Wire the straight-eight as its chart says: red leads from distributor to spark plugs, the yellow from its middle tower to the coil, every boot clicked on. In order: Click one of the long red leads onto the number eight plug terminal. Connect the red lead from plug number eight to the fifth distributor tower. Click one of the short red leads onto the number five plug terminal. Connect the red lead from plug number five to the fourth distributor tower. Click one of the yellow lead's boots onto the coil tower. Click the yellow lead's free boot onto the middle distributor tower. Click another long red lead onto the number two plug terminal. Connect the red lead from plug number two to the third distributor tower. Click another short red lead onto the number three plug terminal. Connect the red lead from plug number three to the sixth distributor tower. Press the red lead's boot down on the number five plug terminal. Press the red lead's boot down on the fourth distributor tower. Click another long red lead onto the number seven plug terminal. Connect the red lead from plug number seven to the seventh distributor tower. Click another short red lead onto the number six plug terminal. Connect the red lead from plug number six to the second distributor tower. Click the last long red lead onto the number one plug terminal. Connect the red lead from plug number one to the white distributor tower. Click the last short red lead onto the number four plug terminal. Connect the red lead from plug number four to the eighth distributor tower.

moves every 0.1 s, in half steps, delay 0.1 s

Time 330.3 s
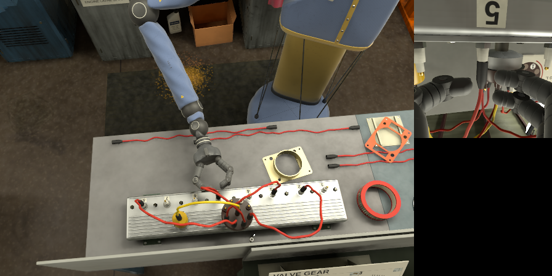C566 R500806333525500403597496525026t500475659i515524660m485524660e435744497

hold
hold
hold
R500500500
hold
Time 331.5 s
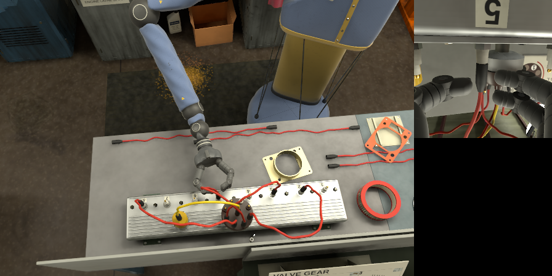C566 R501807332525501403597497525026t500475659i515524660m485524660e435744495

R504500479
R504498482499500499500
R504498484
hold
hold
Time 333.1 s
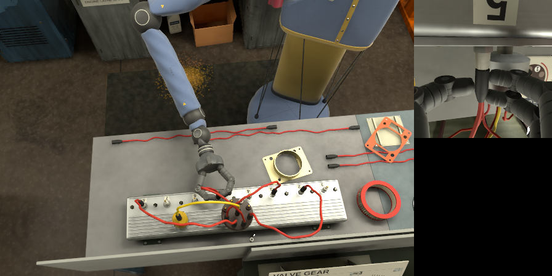C566 R503806326525500403597496525015t500477659i515516660m485513660e437746491

Rt500510495i500492497m500494496
Rt500517491i500486494m500488493
Rt500522487i500481490m500482489
Rt500522486i500481489m500482488
Rt500523486i500480489m500481489
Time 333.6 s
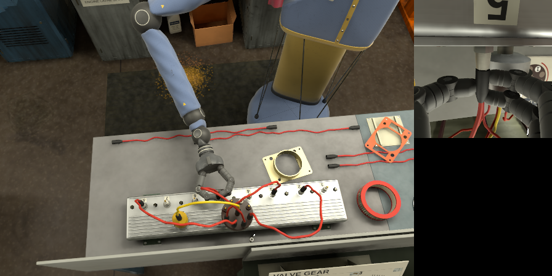C566 R502806325525500403597496525009t500481657i515515659m485512659e437746490

hold
hold
Ri500479489
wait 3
Rt500523485i500479488m500480488
hold
hold
R499506504
R499512504
R499516507
R499522507
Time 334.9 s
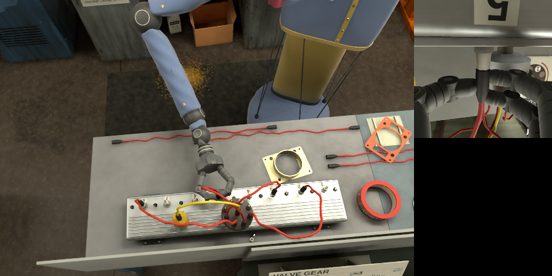C566 R502807325525500403597496525009t500482658i515515660m485512660e437746490

hold
hold
hold
R499508507501500499500
R499500507t500517490i500486492m500487492e503498489
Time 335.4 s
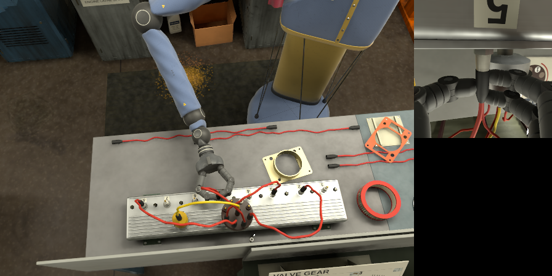C566 R502807325525500403597497525009t500482658i515514660m485512660e438747490

R499498507t500504497i500499497m500501497
Rt500494501i500508500m500510500
Rt500493501i500509500m500512500
R499498510t500492502i500509501m500511501
R495498517t500496500i500505500m500505500
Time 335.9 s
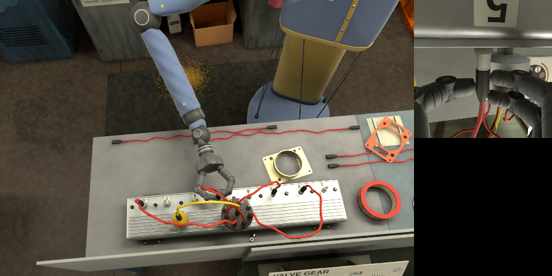C566 R502807326525500403597496525019t500478658i515520660m485520660e437745491

R491496527t500499500i500501500m500501500
R488494539m500499500
R489492550t500501500
R483488567
R481482578e483476550
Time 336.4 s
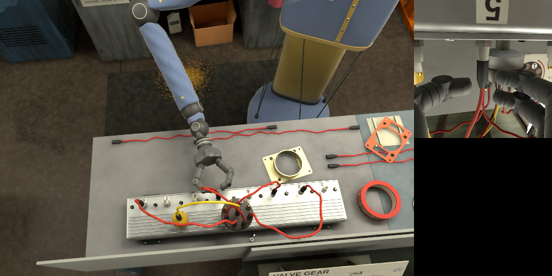C566 R500805334524500403597496524027t500474659i515524660m485524660e435743498

R488472577506500500500
R502460565516500501500
R524448539530500501500
R543438513538502500500
R551434501542504502500
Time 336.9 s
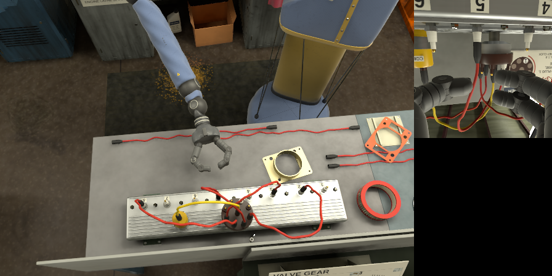C566 R500797351524512404597493523027t500475659i515524660m485524660e429731515

R547438503541504503500e492428468
R545440504540504502500
R544440503540504502500
R542444502538506503500
R541444500540506505500
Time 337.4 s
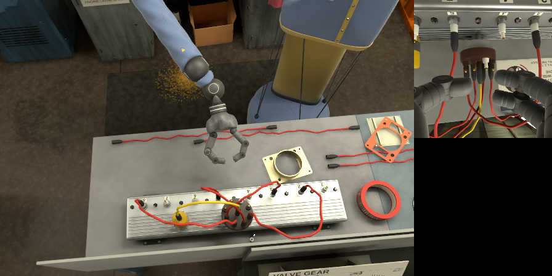C566 R514781352519546413598487514027t500475659i515524660m485524660e427712510

R542444499540508505500
R545440499541510506500e538398355
R547438497541512506500e551394347
R547440494541514506500e565408344
R548442490541514509500
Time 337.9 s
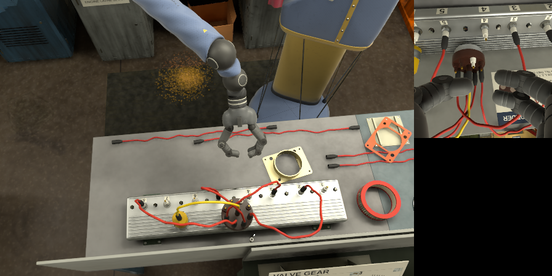C566 R524767352512571431599487503027t500475659i515524660m485524660e433689481

R545452479534518510500
R541466459527522512500
R540476447523522514500
R539480438519522515500
R539482435515524517500e626454369
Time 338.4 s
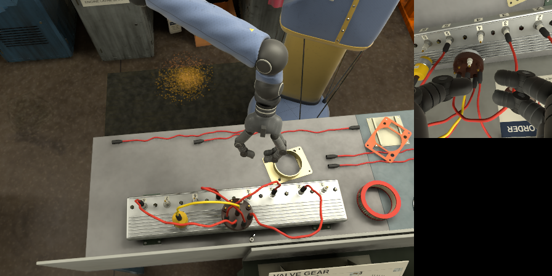C566 R536755344494589456598498482027t500475659i515524660m485524660e455668446

R539484435513524518500e634454379
R538486440512524517500e640444396
R535486442509522517500e646434410
R532486445509522517500e652436421
R528492447508522515500e654452428
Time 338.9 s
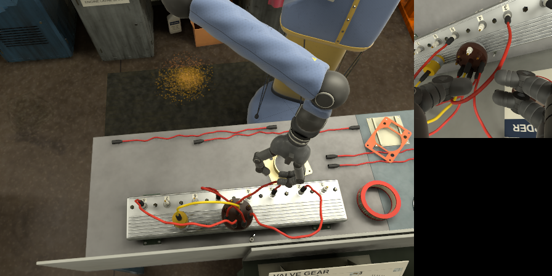C566 R546750326472591471591516462027t500475659i515524660m485524660e488650420

R523500447506520517500e655470432
R514510450503522517500e654484436
R504532455502524518500e654506436
R492552459502526518500e652528438
R485560461499526518500e650546441
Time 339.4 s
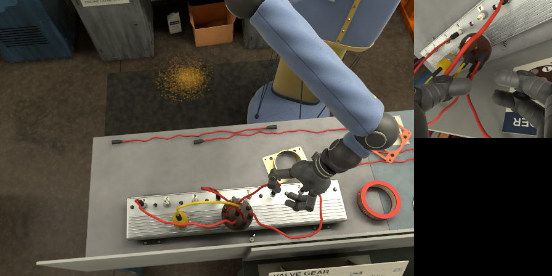C566 R550753311453587485577532445027t500475659i515524660m485524660e526639405

R481560465496524518500e644560444
R480554478495524517500e617572451
R481548491492522514500e581580458
R477544503489522512500e553580465
R473540511486522512500e540576469
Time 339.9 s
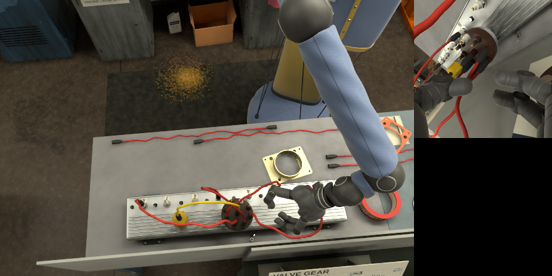C566 R545767303437578496556541428027t500475659i515524660m485524660e554649395

R473538513485522513500e539572473
R478536515485520513500e543566475
R482530513488516510500e542558479
R485520510492512506500e536552482
R490510507496506504500
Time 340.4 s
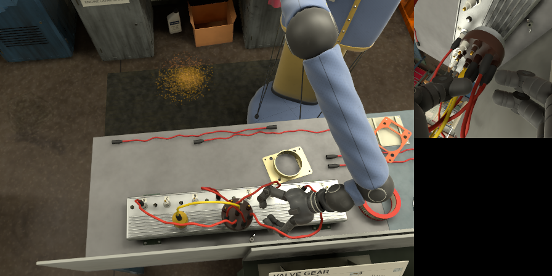C566 R539777305429570500536536414027t500475659i515524660m485524660e560658391

hold
R497500506500500500500
hold
hold
hold
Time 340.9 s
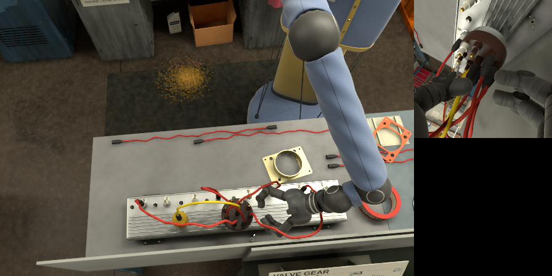C566 R538778306428569501533535412027t500475659i515524660m485524660e561659391

R497500506
hold
R496500504
hold
R497500506
hold
R489498503496502502500
R480498501490504502500
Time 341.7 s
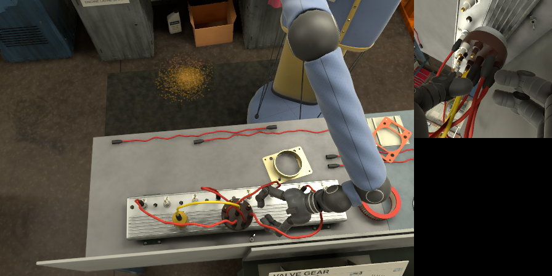C566 R537778306428569501532535412027t500475659i515524660m485524660e560659391

R470496499484506502500
R460494498482506505500
R458496498479508505500
R462498497480508503500
R469500495486506500500
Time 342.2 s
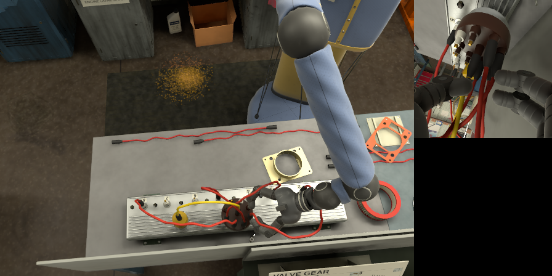C566 R528777304425566494526521406027t500475659i515524660m485524660e554657392

R477506498493506499500
R487512499500506494500
R496518496505504491500
R497518494507504490500
R498520496507504490500e522554482
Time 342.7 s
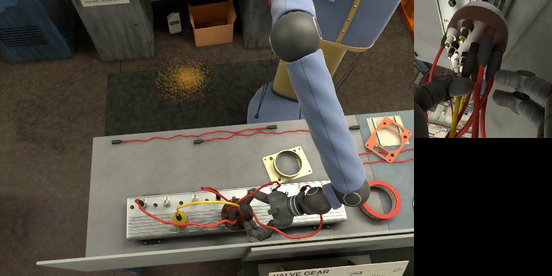C566 R524781302428569497521518404027t500475659i515524660m485524660e550660391

R497520497510504490500
R500520497510504490500
R500520497507504490500
R499518499507504490500
R496512502
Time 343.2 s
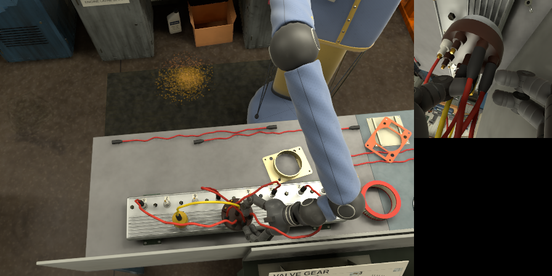C566 R525786300435576506519524405027t500475659i515524660m485524660e551667389

R497504503501502499500
hold
hold
R496500504t500501500i500498500m500499500
R495500506t500505500i500495500m500495500
hold
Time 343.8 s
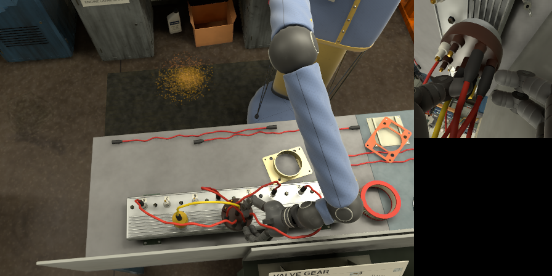C566 R525787300436577507519525405026t500475659i515524660m485523660e551669389

Rt500504500i500495500m500495500
Rt500503500i500495500m500495500
Rt500503500i500495500m500495500
Rt500504499i500495500m500495500
Rt500504499i500495500m500500501
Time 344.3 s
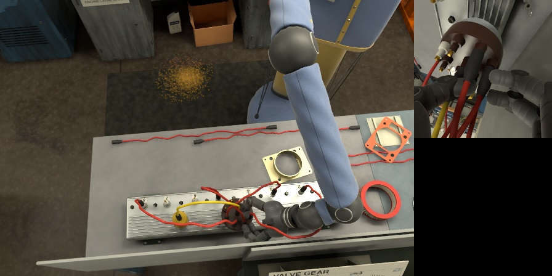C566 R524787300436577508519525405013t500481659i515516660m485516660e551669389

Rt500504500i500495500m500501500
Rt500504500i500495500
Rt500504500i500495500
Rt500504500i500501500
Rt500504497i500498498m500496498
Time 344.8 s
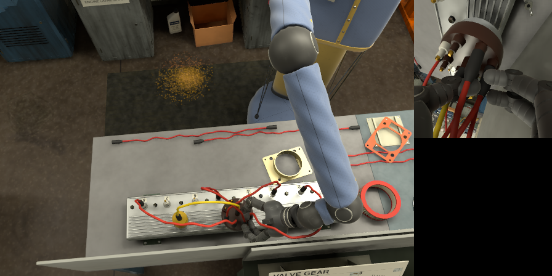C566 R524787300436577508519525405004t500485659i515509660m485516660e551669389

Rt500512492i500491494m500488494
Rt500519485i500484490m500481489
Rt500521483i500484490m500479487
Rt500522484i500489494m500477487
Rt500522484m500475486
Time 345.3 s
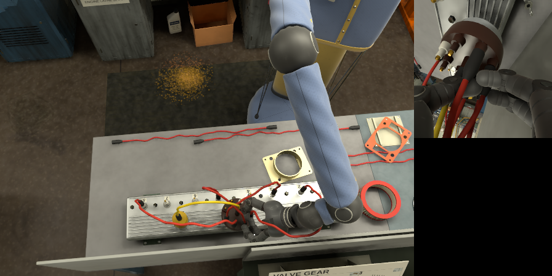C566 R524787300436577508519525405000t500488658i515501655m485517661e551669389

hold
Rt500523483i500490494m500474484
R497506506
R497510506
R497516506
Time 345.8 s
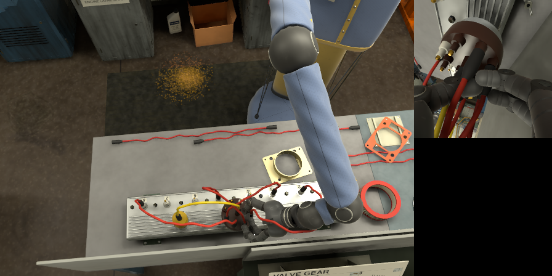C566 R524787300436577508519525405000t500488658i515500656m485517662e551669389

R497520506
R499526504i500489493m500474486
R499530504
hold
hold
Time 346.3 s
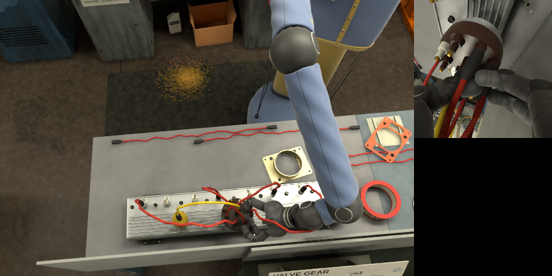C566 R524787300436576508518525405000t500488658i515499655m485518662e551671388

R497520506t500520486i500491494m500478488
R497512506t500509495i500496498m500490496
R497508506t500499500i500501500m500501500
R497504506t500498500i500502500m500502500
Rt500497500i500504500m500504500
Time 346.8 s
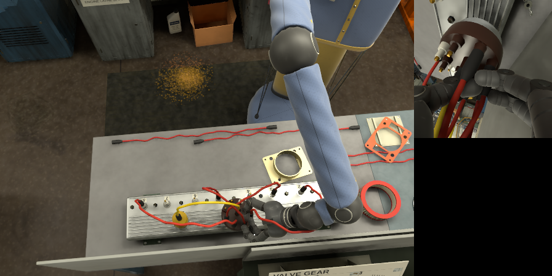C566 R524788300436577508518525405000t500487658i515499656m485517661e551671389

R497498506t500496500i500505500m500505500
R497492509t500490500i500518502m500509499
Rt500487501i500519504m500507499
R497498509t500492500i500517503m500503499
Rt500497500i500509502m500499499
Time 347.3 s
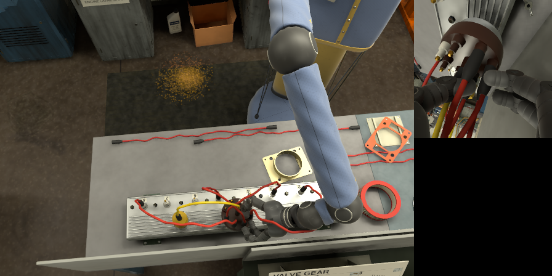C566 R524787300436577508519525405020t500477658i515514657m485525661e550669389

Rt500501500
Ri500502501
Rm500499500
hold
R497498506
R497490509496498504500
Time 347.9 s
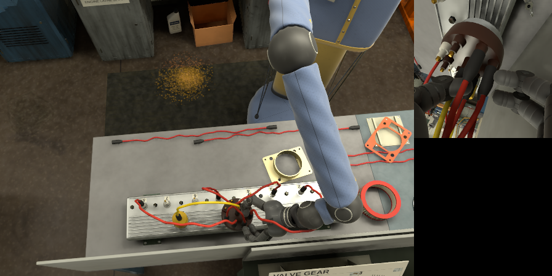C566 R524787300436577508519525405026t500475659i515523660m485524660e550669389

R496482513490496510500
R498474514488494513500e524496498
R498470514488494513500e527494498
R499470516489494514500
R502476516490492513500
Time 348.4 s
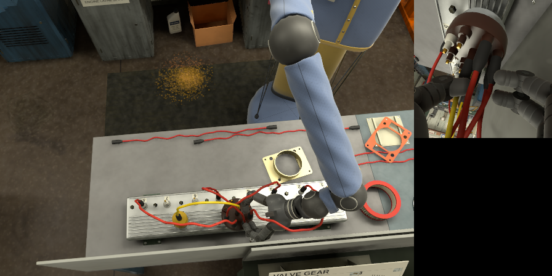C566 R524782302430571499521519404026t500475659i515523660m485524660e550661391

R515482514500492508500
R527488512510492504500
R543498513518492498500
R550502514524492495500
R544504514523492497500
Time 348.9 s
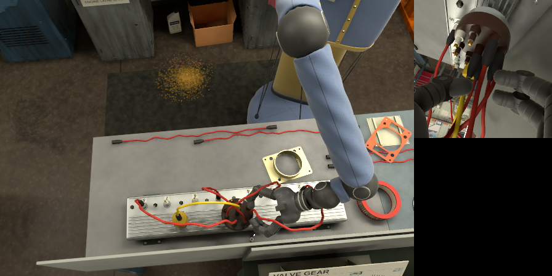C566 R530778305426567495527524407026t500475659i515523660m485524660e555657392

R534504510517494497500e548540487
R517502508510498495500e536536488
R503500506
R496500504500500500500
hold
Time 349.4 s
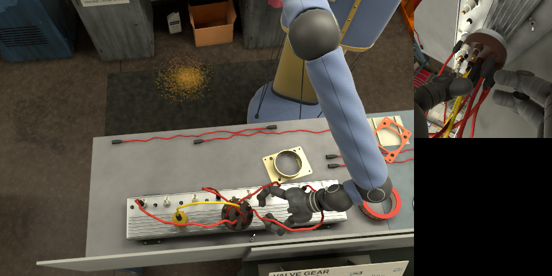C566 R539778306428570501533535412026t500475659i515523660m485524660e561658391

R499498504
R504490501504494496500
R511480497508488494500
R518468492512482490500
R524462489515476487500
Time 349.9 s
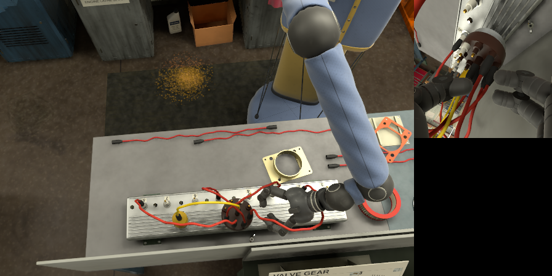C566 R540776306429571500538537415026t500475659i515523660m485524660e560656392

R522456491515474487500
R521454498514474485500
R520444514509474481500e478456520
R518432531505472480500
R518418545502468477500
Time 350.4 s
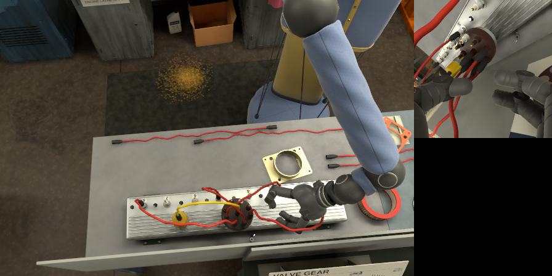C566 R547764304440580493562540432026t500475659i515523660m485524660e554641398

R514418555501466476500
R496440568502464477500e401440561
R478472578508462480500e394460560
R464496587511460480500e383480560
R453514593512458481500e377496563
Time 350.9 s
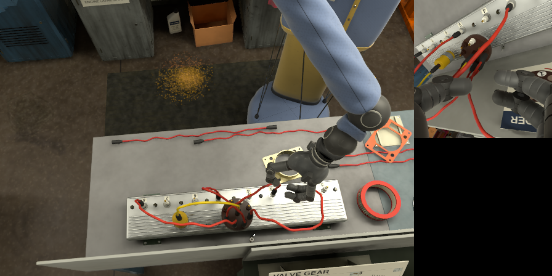C566 R549747319461590479587528459026t500475659i515523660m485524660e526618419

R448520596511456483500e376506567
R448518596508456483500e378514571
R448520596507456484500e382520573
R447526593505454486500e386534571
R443540575507456493500e387572547
